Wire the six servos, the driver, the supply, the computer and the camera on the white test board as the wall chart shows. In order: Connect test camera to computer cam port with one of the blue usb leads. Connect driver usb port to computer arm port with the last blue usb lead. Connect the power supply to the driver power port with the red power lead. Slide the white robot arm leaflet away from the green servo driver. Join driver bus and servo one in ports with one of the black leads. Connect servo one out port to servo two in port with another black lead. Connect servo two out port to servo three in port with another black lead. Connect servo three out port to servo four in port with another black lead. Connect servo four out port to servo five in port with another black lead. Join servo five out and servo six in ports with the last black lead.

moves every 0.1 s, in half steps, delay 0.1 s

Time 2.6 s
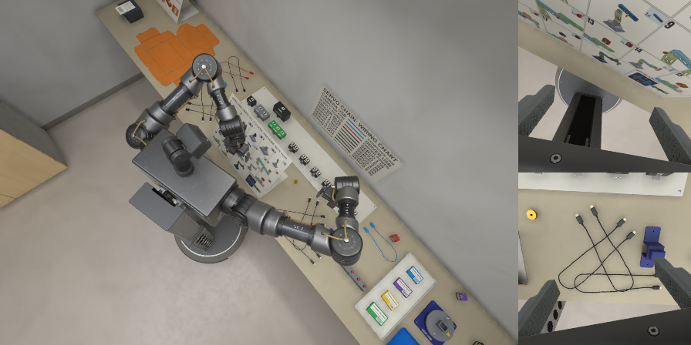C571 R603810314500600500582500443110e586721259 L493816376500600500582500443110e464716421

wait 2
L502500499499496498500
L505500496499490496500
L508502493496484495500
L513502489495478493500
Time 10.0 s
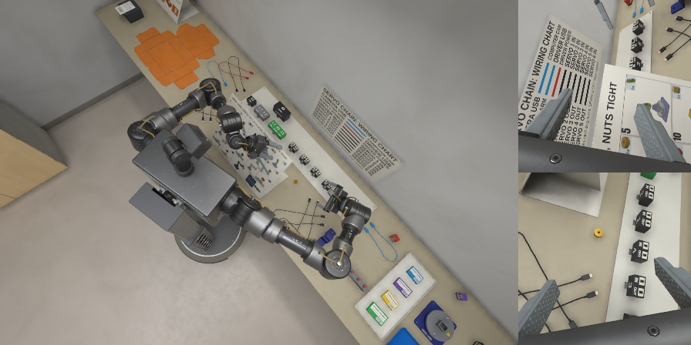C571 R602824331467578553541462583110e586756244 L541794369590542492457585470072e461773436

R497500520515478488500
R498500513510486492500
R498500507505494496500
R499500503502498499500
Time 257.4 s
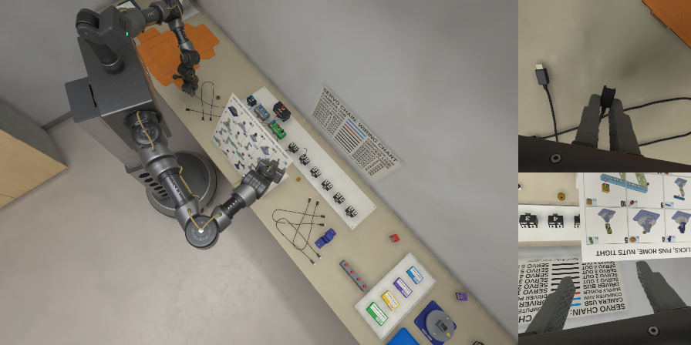C571 R538780349533577555414500552072e471720267 L420865496500600500547500588012e404758544

L530494536500538500500
L531500533502538499500
L532502531502540499500
L532506531500538500500e506494500
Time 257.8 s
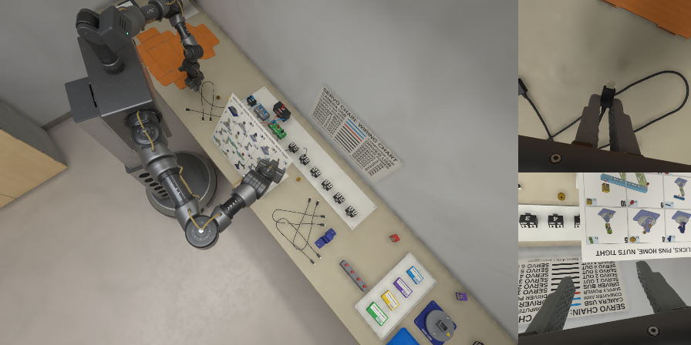C571 R538780349533577555414500552072e471720267 L426864504500600500569500573012e405753546

L534508530500538500500e502500499
L536514528500538500500e506506494
R500498500 L537520525500538500500
L534530524500534500500
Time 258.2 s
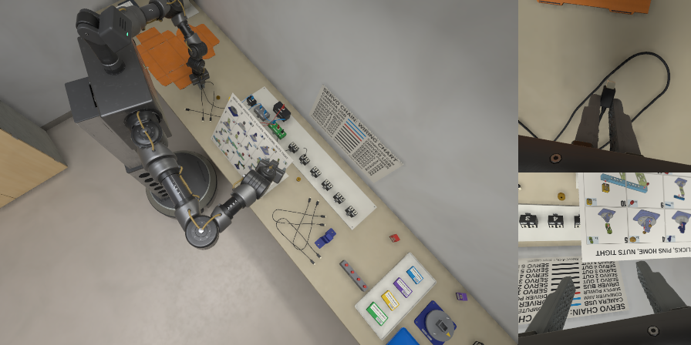C571 R538780349533577555414500552072e471720267 L433866510500600500586500551012e406753545

L528536520500530500500
L519536512500520500500
L510530505
L503522503502504499500
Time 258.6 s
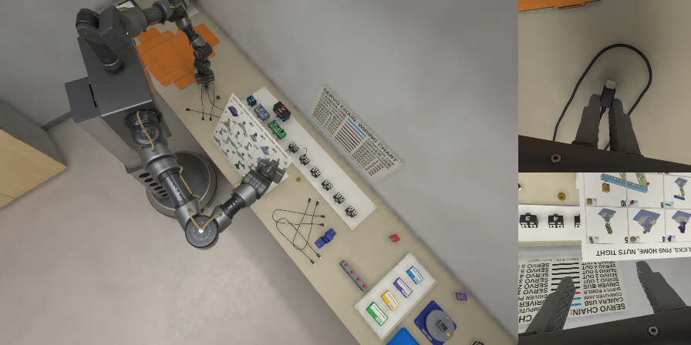C571 R538780349533577555414500552072e471720267 L439873513500600500595500532012e410755542

L501518502
L498514501
L498510501
L500506500
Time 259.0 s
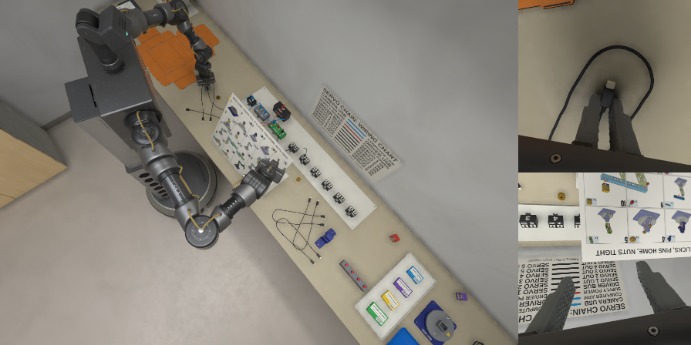C571 R538779349533577555414500552072e471720267 L439877514500600501595500531012e411758540

L500504500500500500518
hold
hold
hold
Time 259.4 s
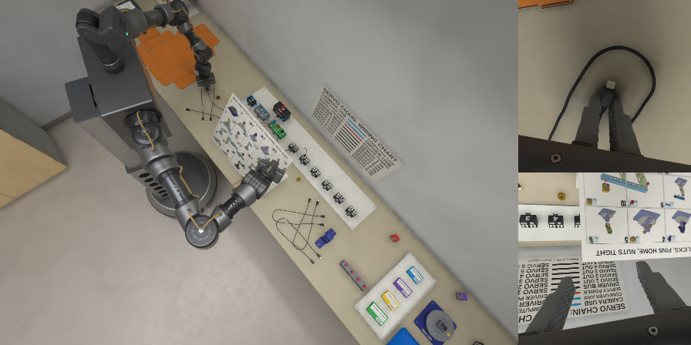C571 R538779349533577555414500552072e471720267 L439878514500600501595500531012e411759539

hold
hold
L500496500
L500474500
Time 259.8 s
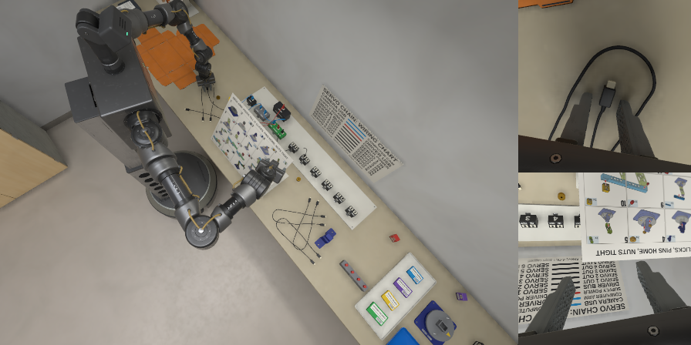C571 R538779349533577555414500552072e471720267 L439878514500600501595500531030e411759539

L500452500
L501440502
L500440500
L500438500
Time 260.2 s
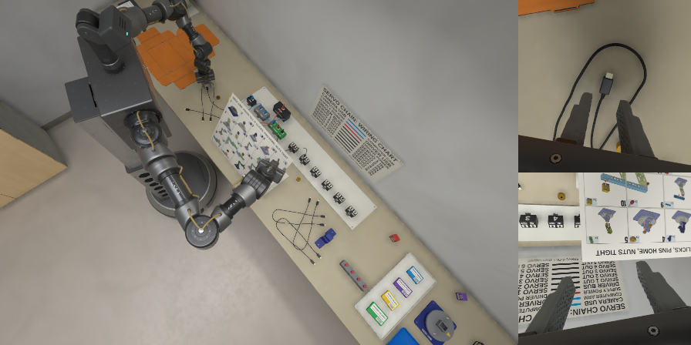C571 R538779349533577555414500552072e471720267 L439869514500600501595500531030e410754543

L499442498498500501500
L500462500
hold
hold
